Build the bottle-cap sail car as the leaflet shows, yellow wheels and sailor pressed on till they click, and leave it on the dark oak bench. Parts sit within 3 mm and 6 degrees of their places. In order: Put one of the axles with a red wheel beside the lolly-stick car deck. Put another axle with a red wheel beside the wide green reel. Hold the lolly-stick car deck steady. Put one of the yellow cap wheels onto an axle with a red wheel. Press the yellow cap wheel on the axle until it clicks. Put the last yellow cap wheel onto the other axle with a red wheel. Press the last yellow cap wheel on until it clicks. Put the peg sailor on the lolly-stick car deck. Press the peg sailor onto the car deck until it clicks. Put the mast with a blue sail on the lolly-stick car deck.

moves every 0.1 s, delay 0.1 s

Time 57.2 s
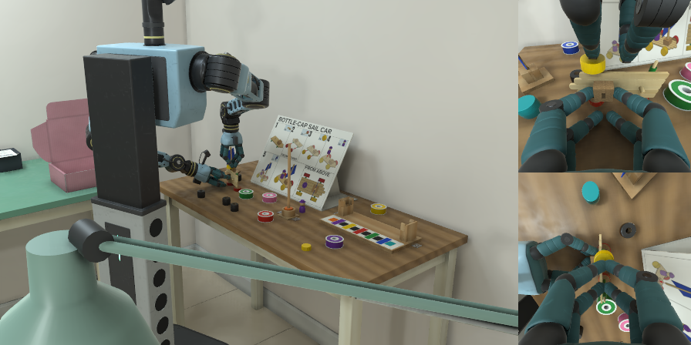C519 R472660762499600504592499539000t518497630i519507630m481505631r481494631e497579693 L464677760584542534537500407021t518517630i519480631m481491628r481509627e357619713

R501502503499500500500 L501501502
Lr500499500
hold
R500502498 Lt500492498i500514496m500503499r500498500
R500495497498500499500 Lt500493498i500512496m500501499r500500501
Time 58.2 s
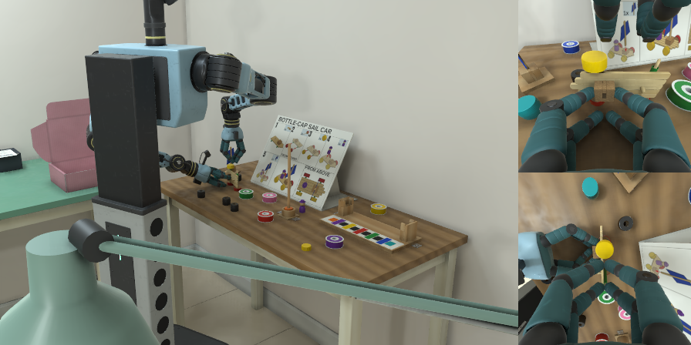C519 R474654756500600500593500535014t518483631i519514631m481514631r481486631e506575690 L464677761584542534537500407022t519518631i519481631m481490629r481511628e356619713

R527496431497510501500
R528500425497511501500
R528504423496511501500
R527507423496511501500
R526510423495511501500
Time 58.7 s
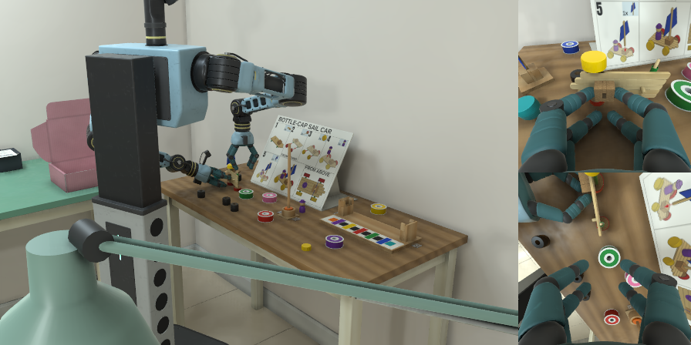C519 R484653729499600497597502522042t518471631i519529631m481529631r481472631e525573674 L464677761584542533537500407022t519518631i519481631m481489628r481512628e356619713

R525512423495511501500
R524515423495511501500
R523516423496511500500
R522518423496511500500
R522519424496511500500
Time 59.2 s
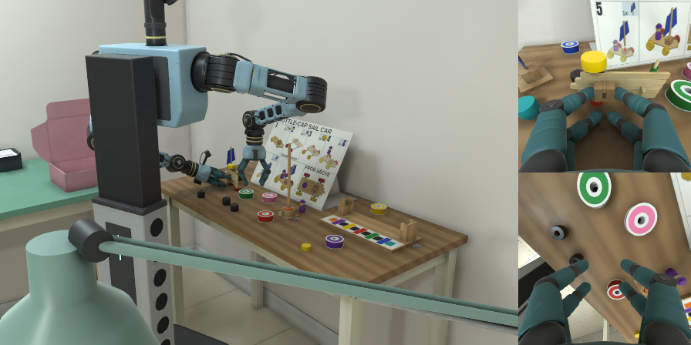C519 R494659697497600493600504507042t518471631i519529631m481529631r481472631e537573649 L464677761584542533537500407022t519518631i519481631m481489628r481512628e356619713

R522518425496511500500
R522517426496510500500
R522514429496510500500
R522511432496510500500
R523507436496509499500
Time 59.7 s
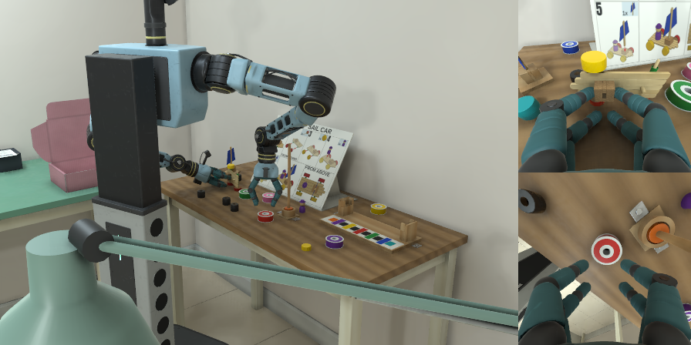C519 R505667663495599488599504489042t518471631i519529631m481529631r481471631e538568616 L464677761584542534537500407022t519518631i519481631m481489628r481512628e356619713

R524503438496509499500
R528498437496509499500
R531494434496510499500
R534492432496510499500
R537491432496510499500e467471455
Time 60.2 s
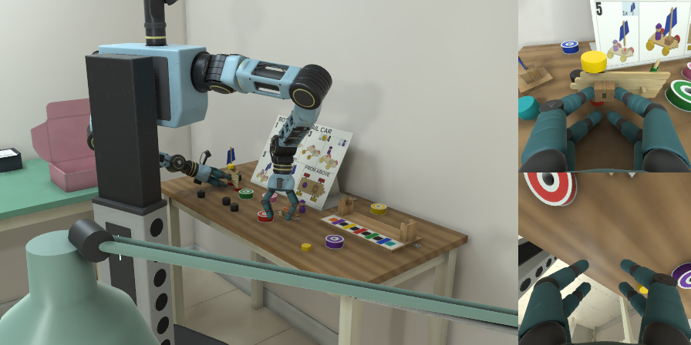C519 R515666639493599484597503477042t518471631i519529631m481529631r481471631e531559597 L464677761584542534537500407022t519518631i519481631m481489628r481512628e356619713

R537492435496509499500e468475463
R535495440497509499500
R527503453
R520510467498503499500
R511510482
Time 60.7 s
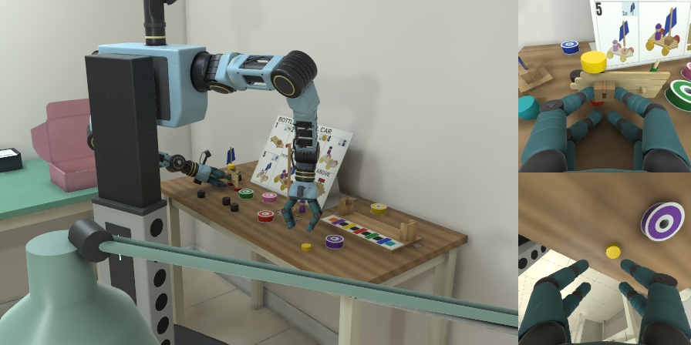C519 R530666612492598481594501465042t518471631i519529631m481529631r481471631e519548583 L464677760584542534537500407022t519518631i519481631m481489628r481512628e356619713

hold
hold
hold
R498500500
hold
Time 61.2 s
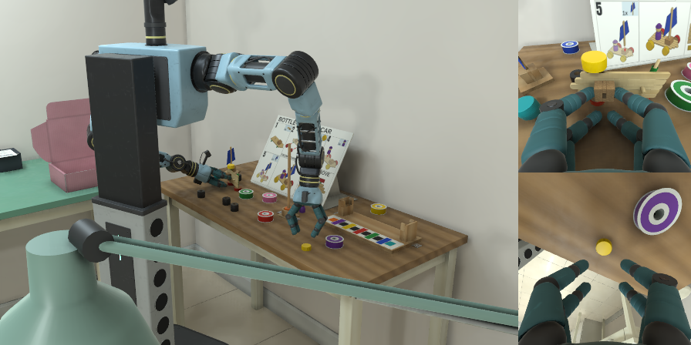C519 R532667611492598480594500465042t518471631i519529631m481529631r481471631e519549584 L464677761584543534537500407022t519518631i519481631m481489628r481512628e356619713

R498507500
R498518501500501499500
R497527501
R498528501
R498524500
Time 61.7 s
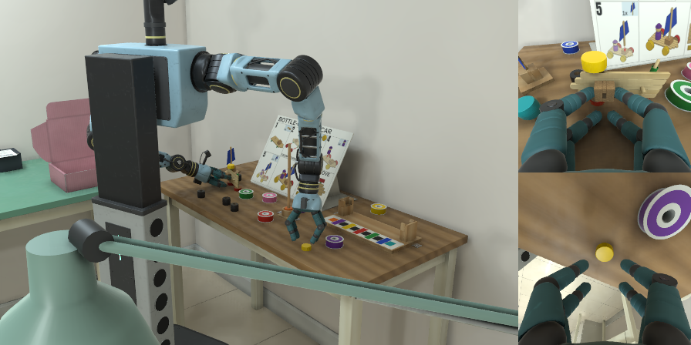C519 R531675611493598480593500464042t518471631i519529631m481529631r481471631e524553588 L464677761584543534537500407022t519518631i519481631m481489628r481512628e356619713

R499518500
R499511500
R498505500
hold
R499501499
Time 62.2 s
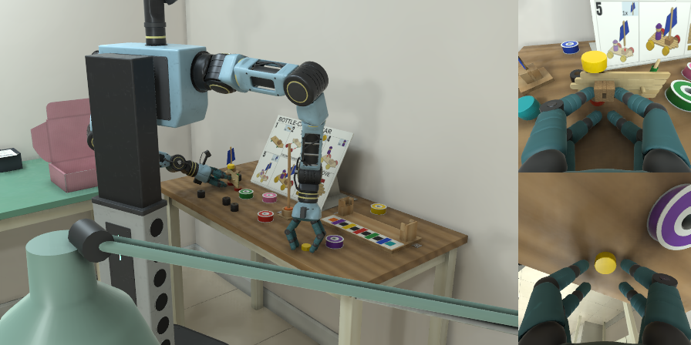C519 R531680611493598481593500464042t518472631i519530631m481529631r481471631e527556592 L464677761584543534537500407022t519518631i519481631m481489628r481512628e356619713

Rt500505500i500488500m500489500r500510500
hold
Ri500493500m500495500r500505500
Rt500505500i500494500m500496500r500504500
Rt500505500
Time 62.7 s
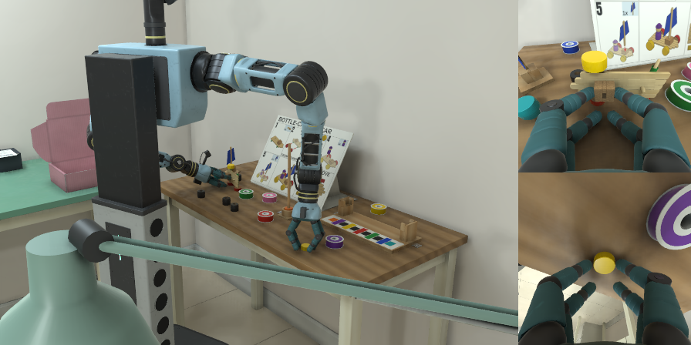C519 R531680611493598481593499464030t518476631i519523632m481520631r481479631e527556592 L464677761584542534537500407022t519518631i519481631m481489628r481512628e356619713

Rt500505500
Rt500504499i500491498m500493498r500507498
Rt500508497i500483494m500486495r500514495
Rt500512495i500477491m500481492r500519492
Rm500486494r500514494
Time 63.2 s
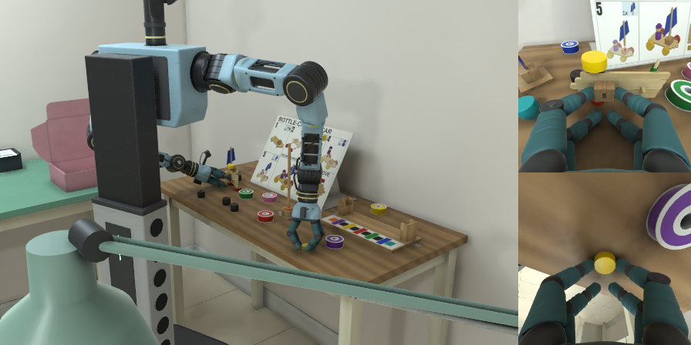C519 R531680611493598481593499464025t518480631i519521631m481507627r481493627e527556592 L464677761584543534537500407022t519518631i519481631m481489628r481512628e356619713

Rt500513496i500478492m500491496r500509496
hold
hold
R498495500
R496489501t500512496i500479492m500494497r500506497
R488483510t500510497i500483494m500497499r500503499
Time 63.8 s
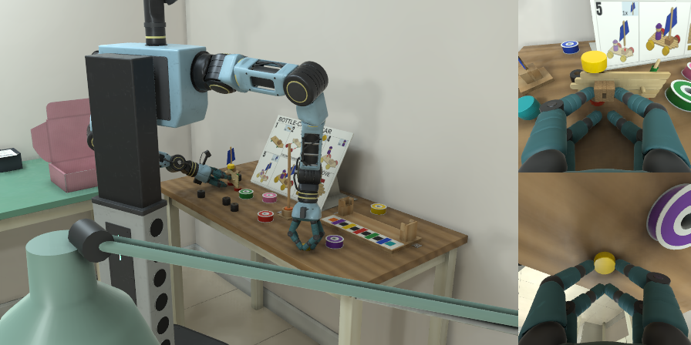C519 R531679611493598481593499464024t518480630i519521631m481506627r481494627e527556592 L464677761584543534537500407022t519518631i519481631m481489628r481512628e356619713

R476481522t500506499i500489497m500502501r500498501
R462484538t500505499i500490498m500504502r500496502
R453489550t500506499i500489497m500502501r500498501
R448494560t500507498i500488497m500499500r500501500
R448496564t500506498i500490497m500501500r500499500
